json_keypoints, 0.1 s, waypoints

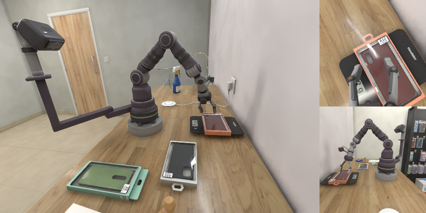R 180 243 986, -11 47 -87, 88 45 14, 49. Camera 573 -304 1260, -77 53 -35, 59 81 -7
{"arm": {"points": [193.1, 186.0, 1090.9, 150.1, 227.3, 981.3, 210.6, 258.5, 990.8]}}

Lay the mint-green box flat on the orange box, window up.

{"arm": {"points": [187.2, 104.2, 1094.5, 173.8, 155.7, 981.5, 238.8, 167.6, 1000.2]}}
